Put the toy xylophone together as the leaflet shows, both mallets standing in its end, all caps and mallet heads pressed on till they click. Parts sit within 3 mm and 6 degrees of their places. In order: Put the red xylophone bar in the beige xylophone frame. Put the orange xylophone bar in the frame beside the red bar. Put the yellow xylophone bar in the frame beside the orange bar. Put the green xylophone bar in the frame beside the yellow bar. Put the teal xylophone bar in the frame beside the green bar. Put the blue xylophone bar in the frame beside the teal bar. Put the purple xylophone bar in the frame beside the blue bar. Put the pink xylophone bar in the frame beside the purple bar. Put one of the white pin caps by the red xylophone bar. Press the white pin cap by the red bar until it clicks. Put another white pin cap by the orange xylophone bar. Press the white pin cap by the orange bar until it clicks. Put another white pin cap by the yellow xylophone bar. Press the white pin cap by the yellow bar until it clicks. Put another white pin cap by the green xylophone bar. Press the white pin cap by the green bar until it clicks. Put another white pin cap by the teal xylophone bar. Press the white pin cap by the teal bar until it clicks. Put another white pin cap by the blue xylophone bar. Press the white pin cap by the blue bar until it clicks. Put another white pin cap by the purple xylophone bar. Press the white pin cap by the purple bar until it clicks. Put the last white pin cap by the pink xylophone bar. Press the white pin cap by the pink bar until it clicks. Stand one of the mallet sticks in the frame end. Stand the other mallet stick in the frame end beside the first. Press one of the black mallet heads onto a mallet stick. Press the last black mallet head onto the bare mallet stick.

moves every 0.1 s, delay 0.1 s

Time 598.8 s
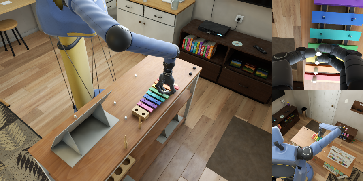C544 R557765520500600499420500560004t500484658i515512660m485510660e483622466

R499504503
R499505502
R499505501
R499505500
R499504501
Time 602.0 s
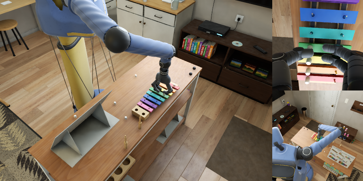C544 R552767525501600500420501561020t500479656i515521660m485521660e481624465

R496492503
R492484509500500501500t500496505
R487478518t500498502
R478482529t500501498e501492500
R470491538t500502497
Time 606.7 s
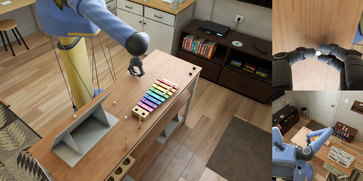C544 R505776583500600500421500561005t500483658i515512661m485511660e503642486

R524483461e471477469
R526488459e471481472
R527490458e472482474
R527491458
R527491458
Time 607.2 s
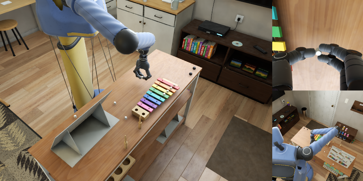C544 R518767562500600500420500561005t500483658i515512661m485511660e490630472

R527491457
R526491457
R526491457e482489488
R526491458e486489491
R526492458e487492492
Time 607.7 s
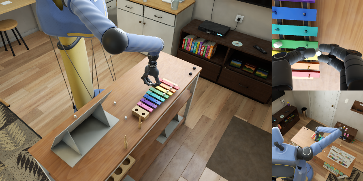C544 R534763538500600500420499560005t500484658i515512660m485511660e478623463

R526495458e490495494
R526497459e493498496
R520503466e498501499
R513509477
R506510490
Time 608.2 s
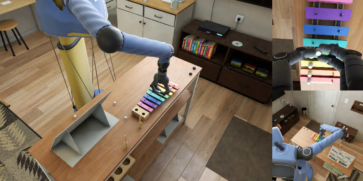C544 R548762515500600500420499561005t500484658i515512660m485511660e474620460

R502504498
R500499501
hold
hold
hold
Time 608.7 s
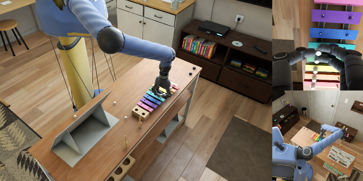C544 R550765513500600500420500561005t500484658i515512660m485511660e474621461

R499500501
R498502500
R498503500
R499504501
R499505502
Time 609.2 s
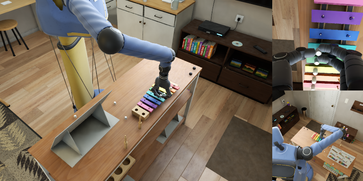C544 R549767512500600500420500561005t500484658i515512660m485511660e474622461

R499505501
R499504501
R499503501
hold
R500499501
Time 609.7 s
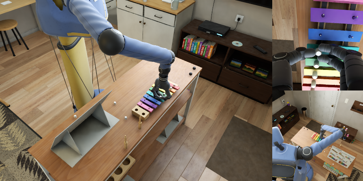C544 R549770512500600500420500561005t500484658i515512660m485511660e475624461

hold
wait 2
R499497501t500501500i500499500
Rt500499500i500501500m500501500
Rt500498500i500502500m500503500
Rt500496500i500504500m500504500
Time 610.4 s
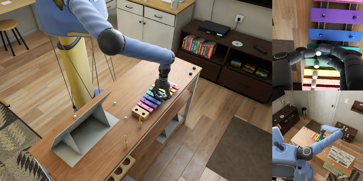C544 R549770512500600500420500561006t500483659i515512661m485511660e475624461

R499496501t500495500i500505500m500505500
R499492501t500495500i500508500m500509500
R499489502t500497500m500507500
R496488504
R492489506
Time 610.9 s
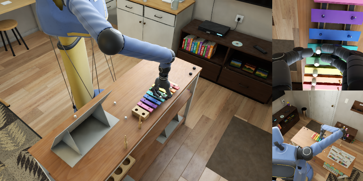C544 R549767512500600500420500561020t500477659i515520661m485520660e474623461

R487493509
R485498512i500500499
R490504509
R497508504e505504503
R499509502
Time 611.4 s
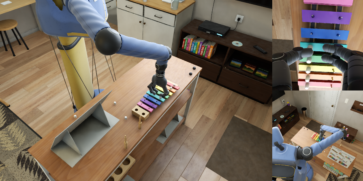C544 R544765516500600500420501561022t500477659i515521660m485521660e472623459

R499508501
R498507501
Rt500498504
Rt500497505
hold
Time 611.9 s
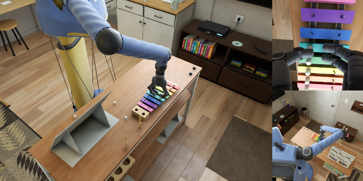C544 R545767516501600499421502561020t500479655i515521660m485521660e473623460

R497504501t500496506
R497498501t500496507
R496491501t500495507
R488483500501501501500
R477477498501503501500t500498501
R463481496500506500500t500502497e469492485
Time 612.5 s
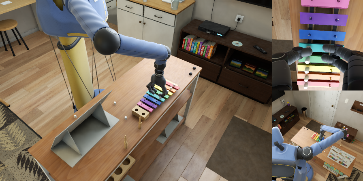C544 R541763516500600500421500562024t500474662i515521660m485521660e470621458

R451490496500507500500e462495483
R447498496500507501500
R447502495500507501500t500501499
R447503494500507501500
R447503494500508500500
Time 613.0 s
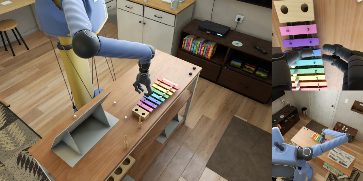C544 R515760512501600500430501571022t500477659i515521660m485521660e449620449

R446503495500508500500e451504489
R447503495500507501500e453501490
R447503495500507501500e451501492
R446504495500507500500
R448507495500507500500
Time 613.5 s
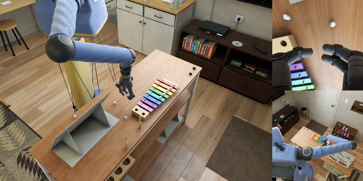C544 R485762508500600500441501581022t500477659i515521660m485521660e422622443

R452511496500507501500
R465514497500506501500
R480515499500503500500
R491509500500501500500
hold
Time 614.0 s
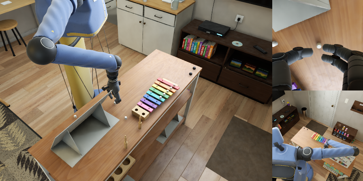C544 R467770506500600500449500586022t500477659i515521660m485521660e403624442

R499499501
hold
R499500502
R500507503
R500515504
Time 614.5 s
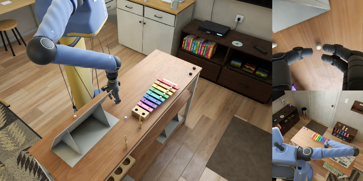C544 R467770506500600500449500586022t500477659i515521660m485521660e403624442

R500520503e506512501
R500520502e503513501
R498516501
R499509501
hold
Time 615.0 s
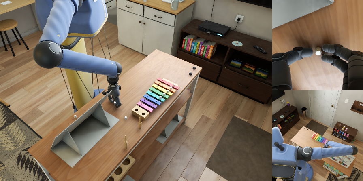C544 R467781507500600500449500586022t500477659i515521660m485521660e408629442

hold
R500499501
hold
Rt500504500i500496500m500496500
Rt500505500i500495500m500495500
